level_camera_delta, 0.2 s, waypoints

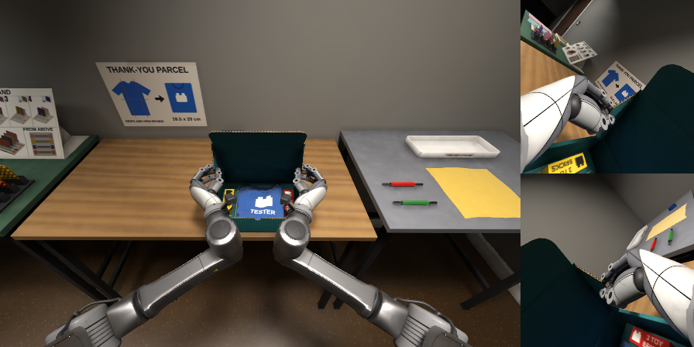R 126 453 512, -25 8 97, 96 -11 25, 0, tips 18 44 133, 28 61 135, 6 58 134, -11 55 129. L -138 453 513, 24 9 97, 96 11 -25, 0, tips 18 -45 133, 26 -61 134, 6 -59 134, -11 -52 129. Base. Head 0 42. Camera 1445, 0 67 74, 100 0 0

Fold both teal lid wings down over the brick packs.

R497511494506499499500t493527486i494482492m500494497r500500500 L502513494505502501500t492474487i496518492m499508496r500500500 B500500500
